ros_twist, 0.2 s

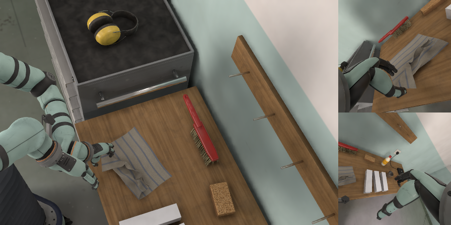R 461 80 1214, 0 0 -100, 100 0 0, 81, tips 13 -10 103, 18 89 104, 3 90 105. L 415 264 892, 1 1 -100, -43 -90 -2, 44, tips 12 -11 104, 18 -67 105, 3 -68 105. Camera 760 -220 2244, -13 48 -87, 92 38 7

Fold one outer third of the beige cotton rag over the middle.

right_twist: {linear: {x: 0.000, y: 0.000, z: 0.000}, angular: {x: 0.00, y: 0.00, z: 0.00}}
right_gripper: {position: 0.081}
right_thumb: {thumb_x: 0.000, thumb_y: 0.000, thumb_z: 0.000}
right_index: {index_x: 0.000, index_y: 0.000, index_z: 0.000}
right_middle: {middle_x: 0.000, middle_y: 0.000, middle_z: 0.000}
left_twist: {linear: {x: 0.011, y: -0.006, z: -0.071}, angular: {x: 0.00, y: 0.05, z: 0.58}}
left_gripper: {position: 0.043}
left_thumb: {thumb_x: 0.000, thumb_y: 0.000, thumb_z: 0.000}
left_index: {index_x: 0.000, index_y: 0.000, index_z: 0.000}
left_middle: {middle_x: 0.000, middle_y: 0.000, middle_z: 0.000}
